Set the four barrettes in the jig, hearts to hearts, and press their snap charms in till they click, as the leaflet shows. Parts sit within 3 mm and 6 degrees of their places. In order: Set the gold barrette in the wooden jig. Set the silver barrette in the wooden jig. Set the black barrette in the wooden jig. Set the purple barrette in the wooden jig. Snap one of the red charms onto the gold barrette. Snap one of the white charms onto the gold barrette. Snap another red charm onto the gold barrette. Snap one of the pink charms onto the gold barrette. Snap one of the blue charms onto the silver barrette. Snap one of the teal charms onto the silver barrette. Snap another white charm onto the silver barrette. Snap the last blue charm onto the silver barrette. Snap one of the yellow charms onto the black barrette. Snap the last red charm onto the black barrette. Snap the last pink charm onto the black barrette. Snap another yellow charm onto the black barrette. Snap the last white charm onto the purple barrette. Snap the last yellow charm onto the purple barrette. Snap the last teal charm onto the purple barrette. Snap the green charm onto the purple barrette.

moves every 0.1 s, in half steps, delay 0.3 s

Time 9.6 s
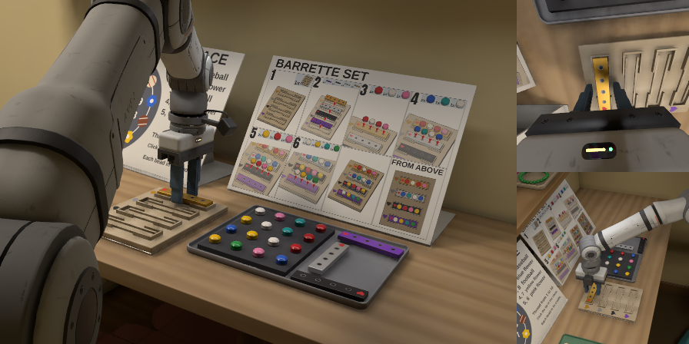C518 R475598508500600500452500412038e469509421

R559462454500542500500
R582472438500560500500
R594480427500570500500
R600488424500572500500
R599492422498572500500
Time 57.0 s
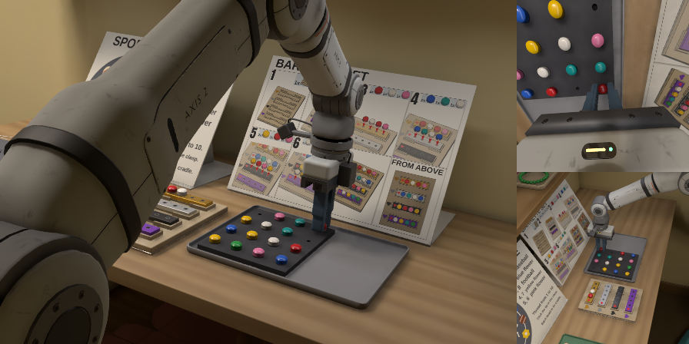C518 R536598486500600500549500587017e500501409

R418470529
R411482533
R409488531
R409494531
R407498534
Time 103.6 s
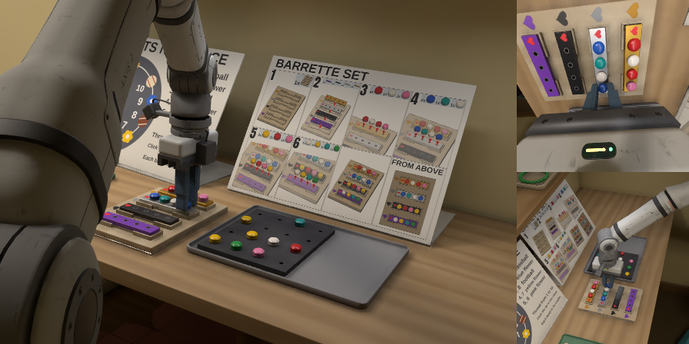C518 R477596492500600500549500587029e470492411

R511466483
R522470462
R534478443
R542486431
R543500427
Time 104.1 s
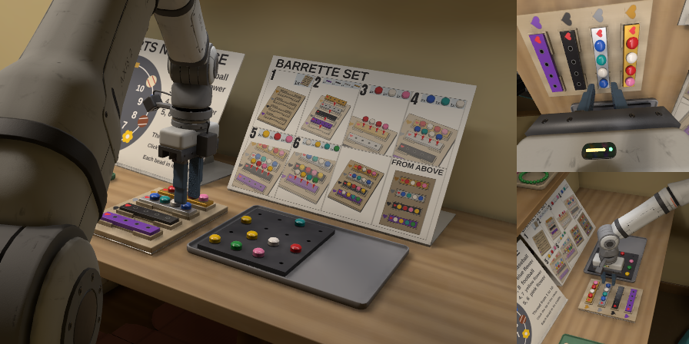C518 R479591489500600500549500587029e471487407

R540512431500500500500
R531522446
R522524462
R514522478
R506518490
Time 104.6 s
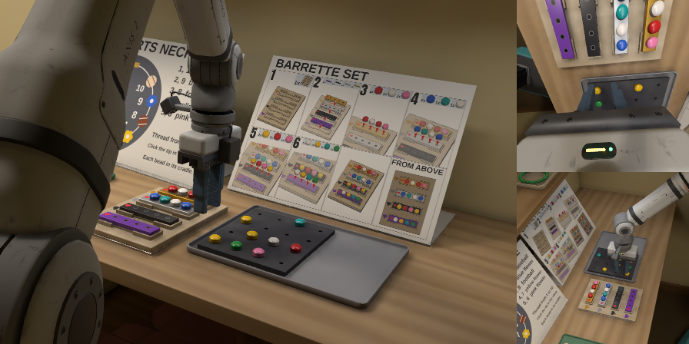C518 R489591472500600500549500587029e476477397

R502514498
R500510498
hold
hold
hold
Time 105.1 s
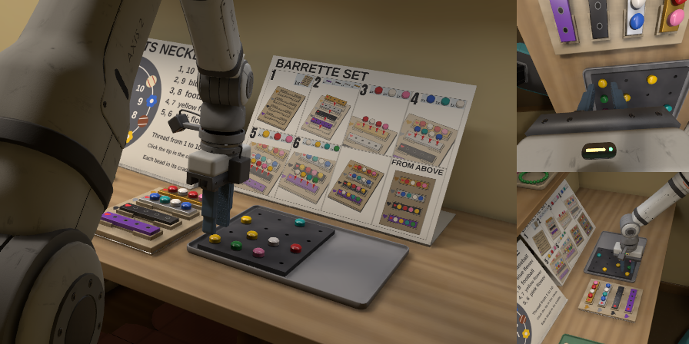C518 R492596468500600500549500587029e477478398

R500512500
R500522498
R500522498
R500514498
hold
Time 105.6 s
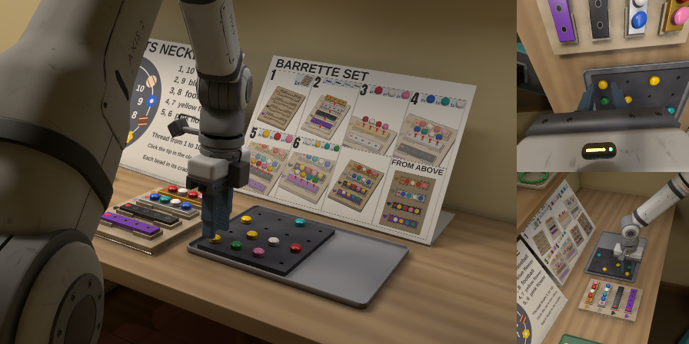C518 R492598468500600500549500587029e477479399

hold
hold
R500498500500500500471
hold
R500500500
hold
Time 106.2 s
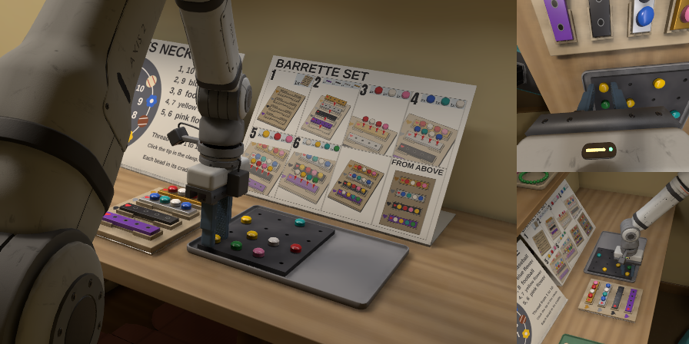C518 R492600467500600500549500587029e478480399

hold
hold
R500494500
R500484500
R489468507
R471454517
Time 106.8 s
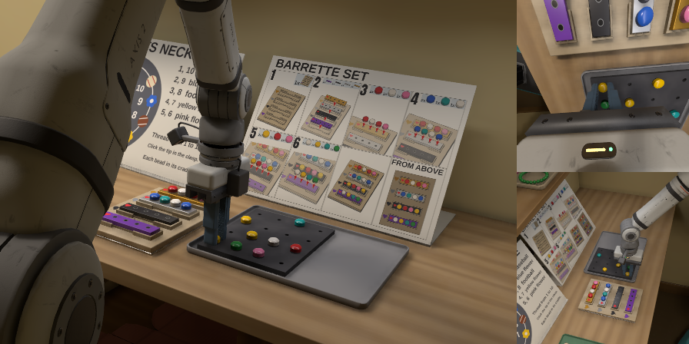C518 R492600467500600500549500587016e478480399

R448454532
R430464543
R419476549
R415486552
R417492550
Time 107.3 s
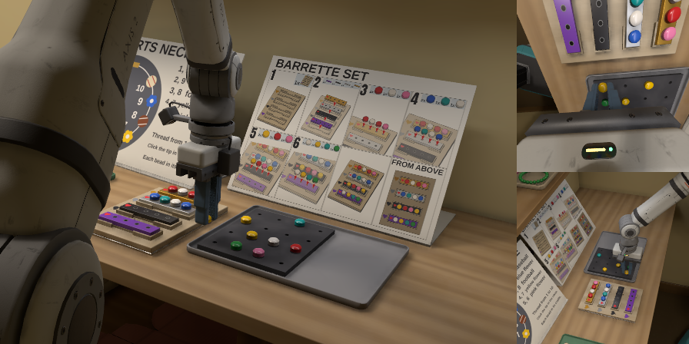C518 R484590472500600500549500587016e472478398

R422498546
R433502540
R451508530
R470514519
R484516510
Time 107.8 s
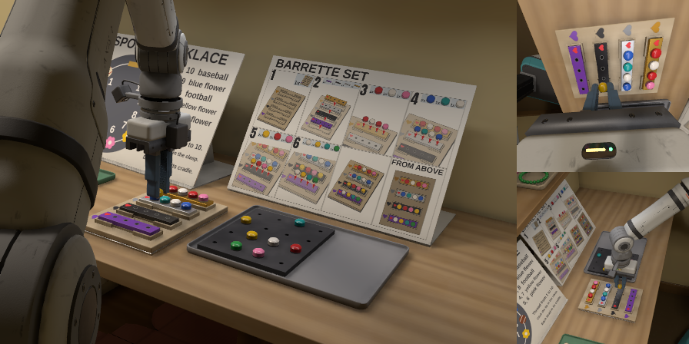C518 R462588485500600499549500587016e462484405

R493514504
R498510500
hold
R502502500
hold
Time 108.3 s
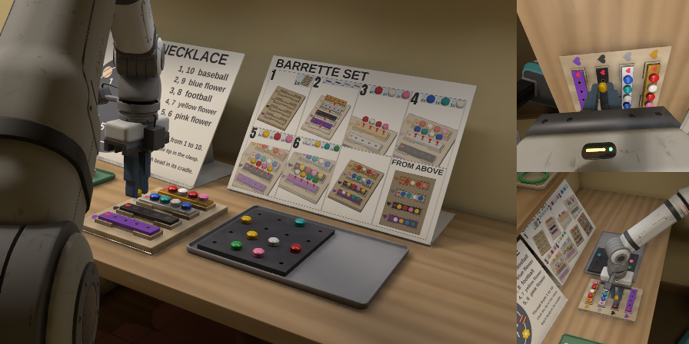C518 R456591489500600500549500587016e460487408

hold
R500500500
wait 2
R498508500
R498516500
R498518500
R500516500
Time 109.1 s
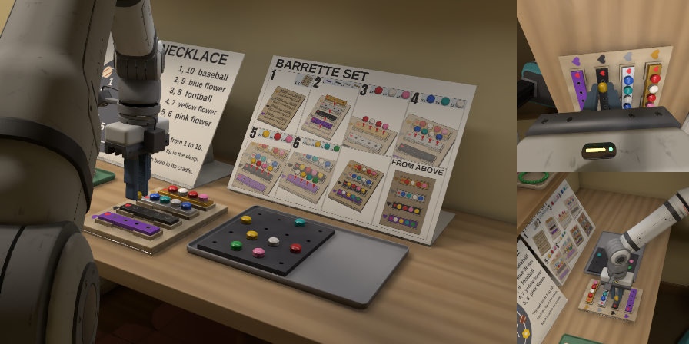C518 R456592489500600500549500587016e460488408

R500518500
R500520500
R500520500
R500526500
hold
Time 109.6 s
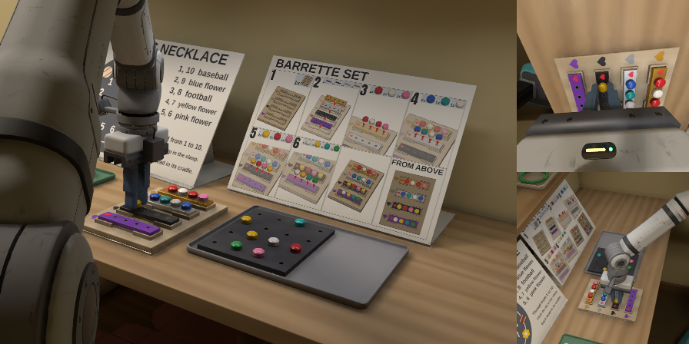C518 R456596489500600500549500587016e460490409

R500522498
R500510500
R500500500
R500496500
hold
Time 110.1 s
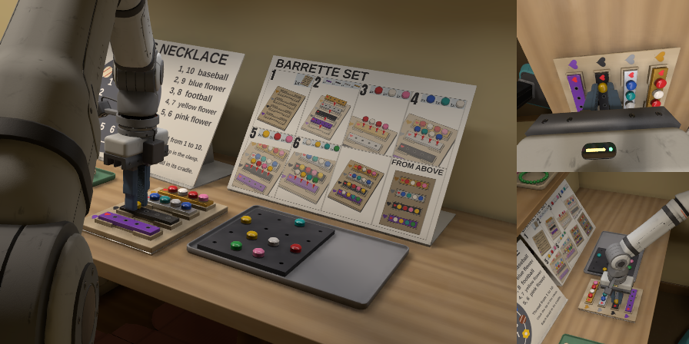C518 R456597489500600501549500587016e460490410

hold
hold
R500500500500500500513
hold
hold
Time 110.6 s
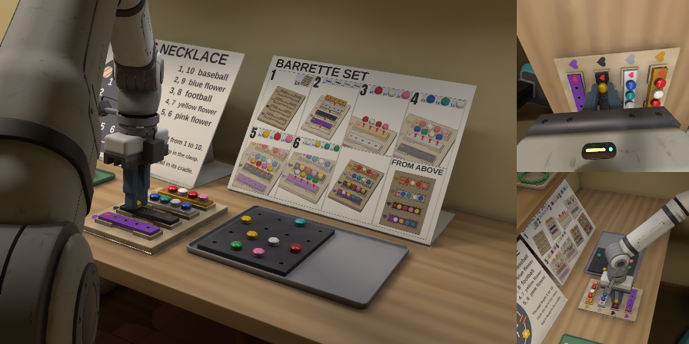C518 R456596489500600500549500587016e460490409

R500498500
R500486500
R503472497
R521466491
R544470484
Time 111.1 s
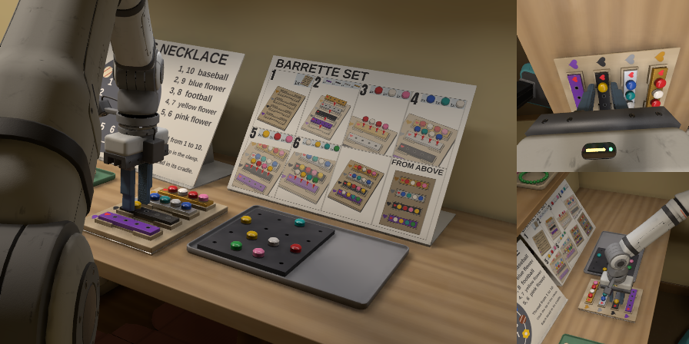C518 R456595489500600500549500587029e460489409

R566478477
R581484469
R590490465
R592494465
R592498465
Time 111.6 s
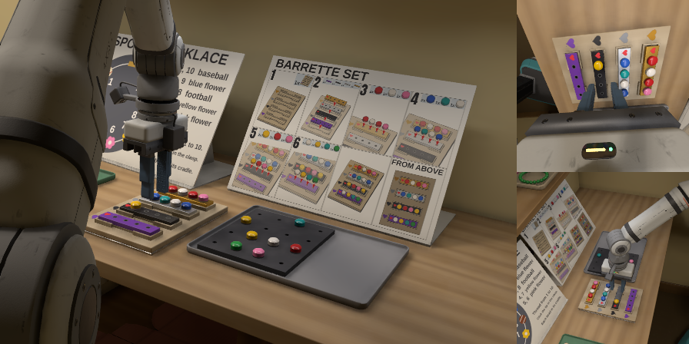C518 R472588483500600500549500587029e466483404

R592500465
R592500465
R592500465
R592502465
R591506467
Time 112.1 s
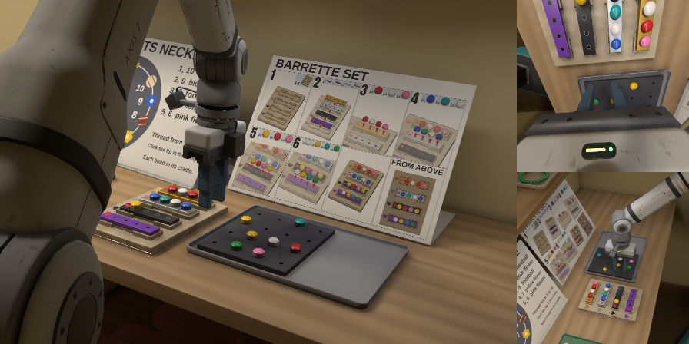C518 R496588474500600500549500587029e478479398

R585512468
R577518470
R562522476
R544524484
R525522492
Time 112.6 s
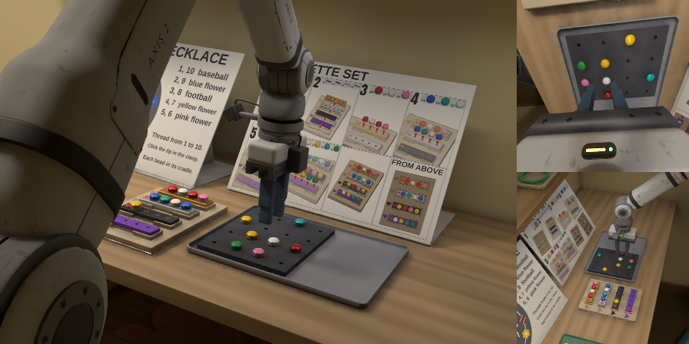C518 R519591466500600500549500587029e489479395

R511518495
R503512497
R500508500
R500504500
hold
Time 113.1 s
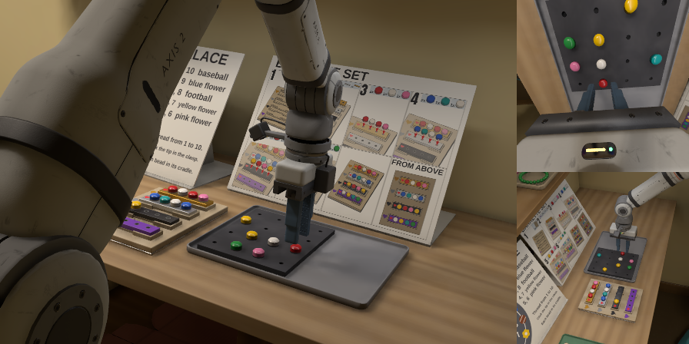C518 R524596464500600500549500587029e493481396

hold
hold
R500512500
R500522500
R500522500
R500512500
